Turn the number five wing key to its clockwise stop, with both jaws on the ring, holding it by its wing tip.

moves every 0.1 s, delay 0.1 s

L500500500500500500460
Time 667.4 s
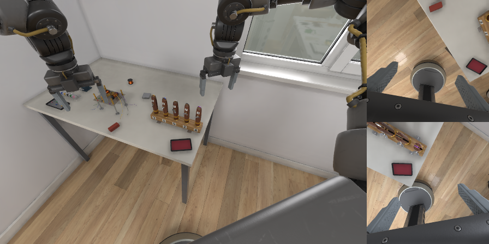C548 R530591368500600500594500533110e579507332 L415591349500600500594500533110e401511288

L508508506504500498500
L522521516511501495500
L531530524517501493500
L533531527519501492500
L533530527520502492500
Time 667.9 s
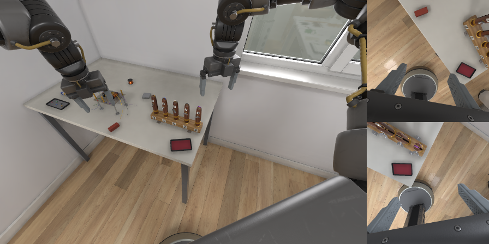C548 R530591368500600500594500533110e579507333 L424599355506599515594489531072e396516289

L533528526520502492500e485527503
L532527524519502491500
L533527522519502490500
L532527521519502490500e484549504
L531526520518501489500e484558502
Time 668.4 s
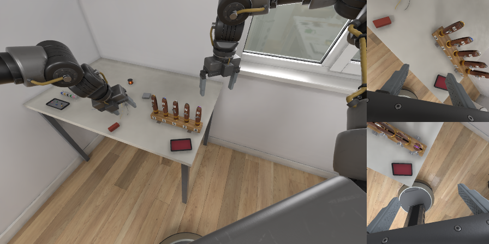C548 R530591368500600500594500533110e579507333 L440613367521587544592467521070e388531291

L531525519518501489500e488561502
L530524518518501489500e491556499
L530521516519500490500e496551498
L530521514519499490500e501550498
L531521512519498490500e506550498
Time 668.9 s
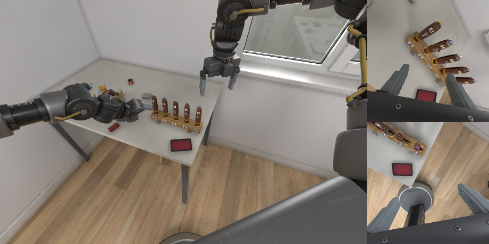C548 R530591368500600500594500533110e579507333 L456625376536565567584447507070e384557292

L530520511519497490500e511551498
L531520509519497491500e516552497
L530519507519496491500e523553497
L530519505519496491500e529554496
L528518503519495492500e535553495
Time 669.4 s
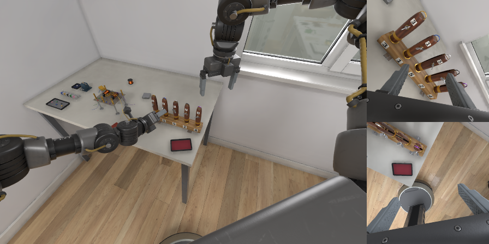C548 R530591368500600500594500533110e579507332 L471634381540536584575434493070e391582291

L524515502518495493500e537547494
L519511500515496494500
L511506500511498496500
hold
hold
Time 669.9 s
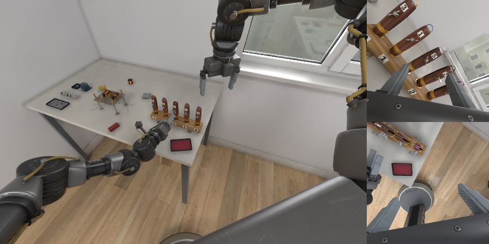C548 R530591368500600500594500533110e579507333 L480640382538511592568430480070e406602288

L500500499
hold
hold
L501500502500500500460
L504503512500500500460
L508505522500500500460
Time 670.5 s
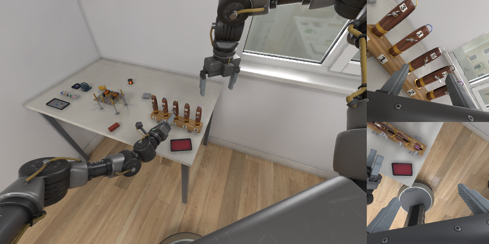C548 R530591368500600500594500533110e579507333 L480640382538510592568430480070e407603288

L511506528500499500462
L511506529
L509505524
L507503518
L503501510
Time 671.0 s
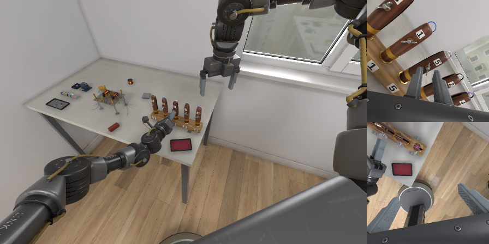C548 R530591368500600500594500533110e578507332 L485643394537510592568430480020e421605290

hold
L499500500
hold
hold
L500499500500500500480
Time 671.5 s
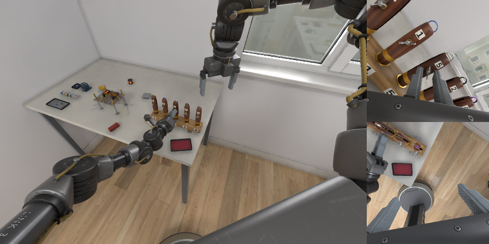C548 R530591368500600500594500533110e579507333 L486643397537510592568430481020e425605291

hold
hold
hold
hold
hold
L500500500508502521500e501489507
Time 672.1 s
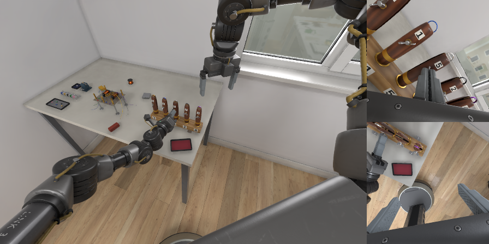C548 R530591368500600500594500533110e579507332 L486643397537510592568430480002e425605291

L500500500516505542500
L500500500521507555500e503483510
L500500500521506556500e503490505
L500500500521506557500e501496503
L500500500521506556500e499499501
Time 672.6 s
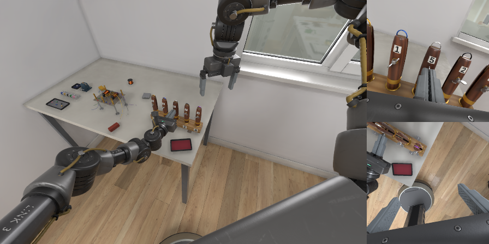C548 R530591368500600500594500533110e579507333 L486643397537510592593501463002e426600294

L500500500521506556500e499499500
L500500500522506556500e501500500
L500500500522506556500e501500500
L500500500522507556500e500501500
L499500500521507555500e499500500
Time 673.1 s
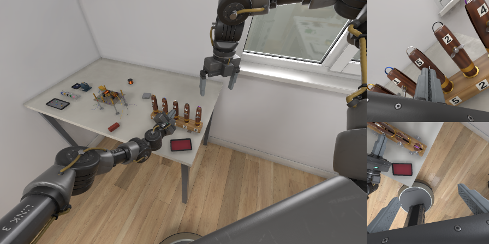C548 R530591368500600500594500533110e579507333 L486643397536510593543586473003e426599294

L499500500521507555500e499500500
L499500500521506555500e500500500
L499500500522506556500e500500500
L499500500522506556500e500499500
L500500500521507556500e499499501
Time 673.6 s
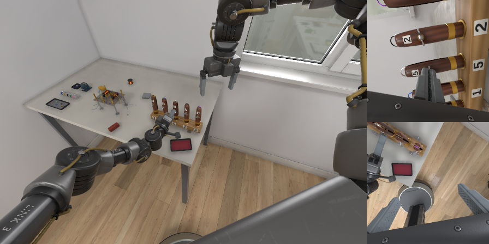C548 R530591368500600500594500533110e579507333 L486643397537510593452587509003e426599294

L500500500521506556500e500500500
L500500500521506555500e500499500
L500500500521506555500e499500500
L500499500521506556500e499499500
L500499500521506556500e499499500
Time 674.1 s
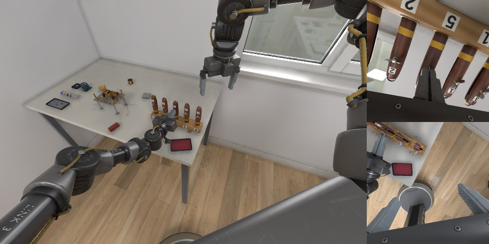C548 R530591368500600500594500533110e579507332 L486643397537510592407505536002e426599294

L500499500522507556500e500500500
L500500500522507556500e500499501
L500500500522507555500e502494503
L500500500522507556500
L500500500521507556500
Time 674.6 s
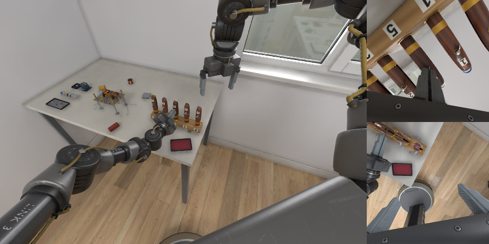C548 R530591368500600500594500533110e579507332 L486643397537510592451417528003e426598295

L500500499521506555500
L500500499520506552500
L500500499513504535500
hold
L500500499500501503500
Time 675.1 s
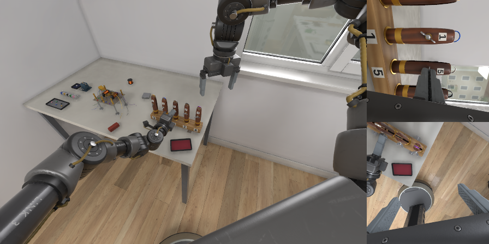C548 R530591368500600500594500533110e578507332 L486643397536510593526403500003e430590299

hold
hold
hold
L500500499500501500533
hold
hold
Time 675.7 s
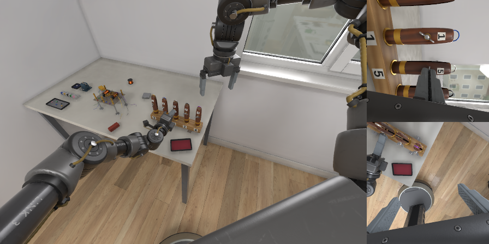C548 R530591368500600500594500533110e579507332 L486643397537510592527404499003e431590299

L500499500499500499500
hold
hold
L500500500495499489500
L500500500488496468500
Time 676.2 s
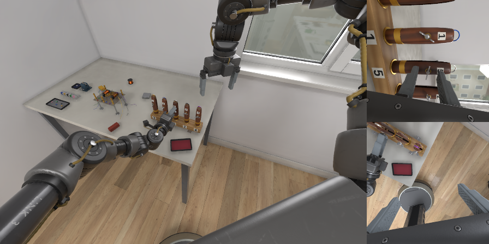C548 R530591368500600500594500533110e579507332 L486643397537510592526403501036e431589299

L499500499481494451500
L500501499479494444500
L499499500479494444500
L500500499478494444500
L500499499478494444500
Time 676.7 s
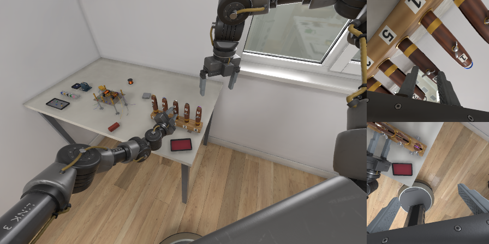C548 R530591368500600500594500533110e579507332 L486643397537511592445422531036e426598295

L500500499478494443500
L500500500479493444500
L499500500479493444500
L500500500479494444500
L500499500479494444500
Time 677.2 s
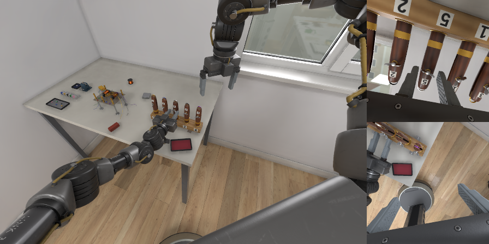C548 R530591368500600500594500533110e579507332 L486643397537510592408515535036e425608289

L500500499478494444500
L500500499478493444500
L500500500478493444500
L501499500478494444500
L500500500478494444500
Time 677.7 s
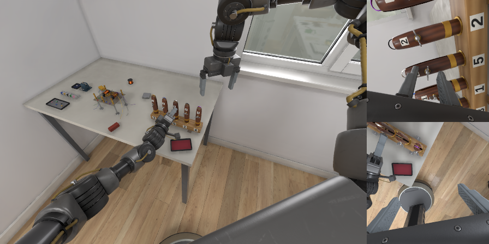C548 R530591368500600500594500533110e579507332 L486643397537511592462592505036e428617282

L500500499478494443500
L500500499478494444500
L499500500478493444500
L500499500478493444500
L500500500478493444500e518506492
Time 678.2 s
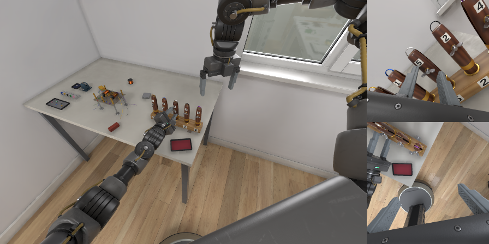C548 R530591368500600500594500533110e579507332 L486643397537511592555578469036e435624276

L500500500479494444500e510503496
L500500500478494444500e503500499
L499500500478494444500e500500500
L500500499478494443500e499499500
L500500499478494444500e499500500
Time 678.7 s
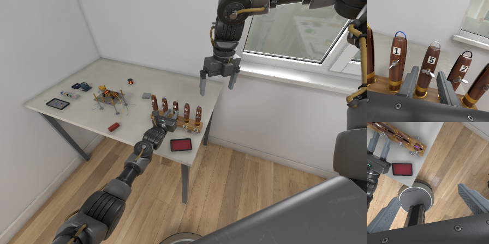C548 R530591368500600500594500533110e579507332 L486643397537511592592485465036e440626273

L500500500478494444500e500500500
L500500500478493443500e499500500
L500500500478493444500e500500500
L500499500482495455500e500500500
L500500500491497476500
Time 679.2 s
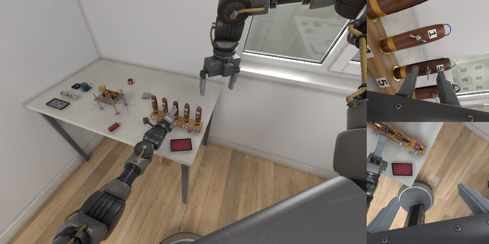C548 R530591368500600500594500533110e579507332 L486643397537511592539408495036e440626273

L500500499497499492500
L500500499500500499500
hold
L500500500
L500500500500500500465
hold
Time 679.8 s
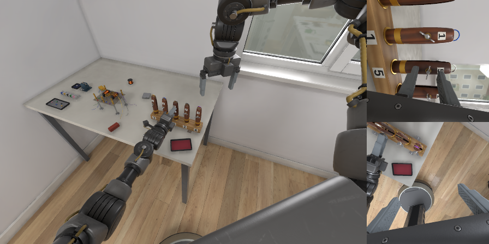C548 R530591368500600500594500533110e579507333 L486643397537510592527404500036e440626273

hold
hold
hold
hold
L500500500501500504500
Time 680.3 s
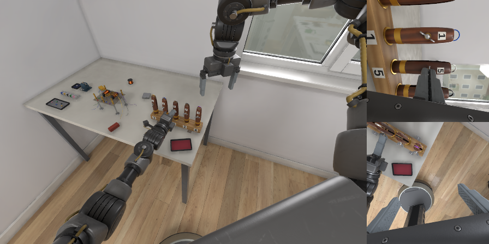C548 R530591368500600500594500533110e579507332 L486643397537510592527404500003e440626273

L500500500508502522500
L500500500516505542500
L500500500521507554500
L500499500521507556500
L500499500521506556500e480486514
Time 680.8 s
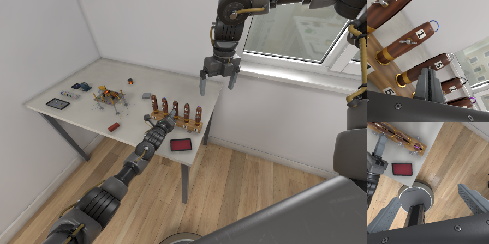C548 R530591368500600500594500533110e579507332 L486643397537510592573435478003e436624275

L500499500521506556500
L500499501521507556500
L500499501521507556500
L500499500522507557500
L500499500522506556500
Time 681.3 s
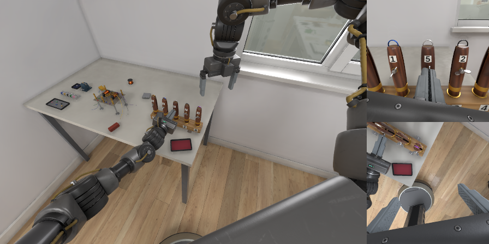C548 R530591368500600500594500533110e579507333 L486643397537511592586533462002e427618282

L501499500522507556500
L501499500522507556500
L501500500522507556500e498478516
L501500500522507556500
R500499499 L501500500522507557500
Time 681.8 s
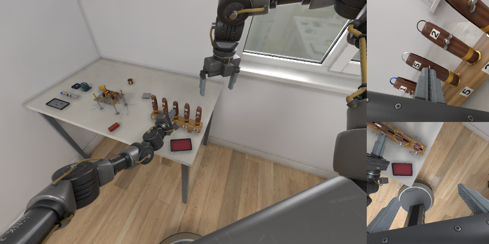C548 R530591368500600500594500533110e579507332 L486643396537510593514598484002e425609288

L501500500521507557500
L500499499500500500500
hold
hold
hold
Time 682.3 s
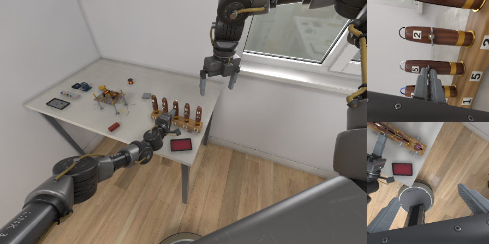C548 R530591368500600500594500533110e579507332 L486643397537510593485599495005e425605291

hold
L500499499500500501540
L500499499500500501540
L500499499501500501540
L500500500501500501540
L500500500500500500531
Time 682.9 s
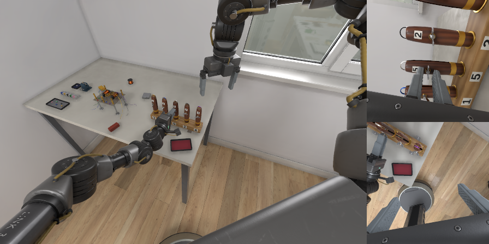C548 R530591368500600500594500533110e579507332 L486643396537510593485599495025e424605290

hold
L499500500500500500500
L497500494
L494500485
L490496474e467496497
